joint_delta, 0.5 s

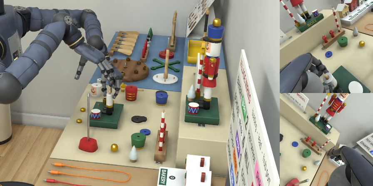R joints 92 61 -62 126 75 -97 60, 466 -234 299, 0 0 -100, 100 0 0, 96, tips 15 -12 123, 21 106 124, 4 106 125, -13 107 122, -28 104 102. L joints 84 37 -91 115 55 -59 71, 501 11 121, -9 -23 -97, -93 36 0, 14, tips 15 -27 124, 16 -67 126, 7 -45 63, -10 -43 56, -22 -41 51. Torso joints 650. Base. Camera 668 -1728 953, -2 90 -42, 100 5 5

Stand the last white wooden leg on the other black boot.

R501499500500500499501500 L512600518542547509446510t500507500i500494500m500502508r500502506l501503504
